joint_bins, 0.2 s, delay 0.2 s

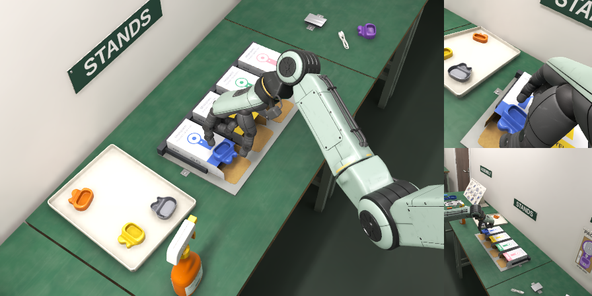R joints 28 25 81 35 -86 -32, 659 -139 88, -7 29 -96, 97 24 0, 39, tips 19 16 149, 19 96 150, 8 52 89, -14 48 79. Torso joints 608. Base. Camera 229 403 1008, 38 -46 -80, -80 -60 -3

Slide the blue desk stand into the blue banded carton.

127 118 142 121 139 157 87 128 128 128 128 128 128 128 128 128 128 128 128 128 128 128 128
